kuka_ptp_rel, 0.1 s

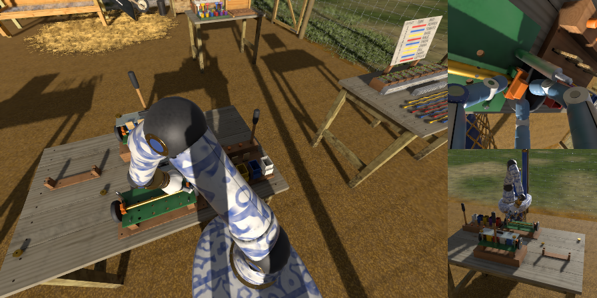R joints -34 31 8 120 -45 50 168, 405 138 112, 19 -47 -86, -6 -88 47, 28, tips 0 -29 146, 16 10 146, -15 9 145. Torso joints 584. Base. Camera 12 123 784, 60 -23 -77, -36 -93 0

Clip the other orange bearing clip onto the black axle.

PTP_REL {A1 0.07, A2 -0.43, A3 0.11, A4 0.02, A5 0.26, A6 0.31, A7 -0.34}
GRIP(34.9)
SET_thumb({thumb_x 0.0, thumb_y 1.4, thumb_z 1.0})
SET_middle({middle_x -1.0, middle_y 0.1, middle_z 0.9})
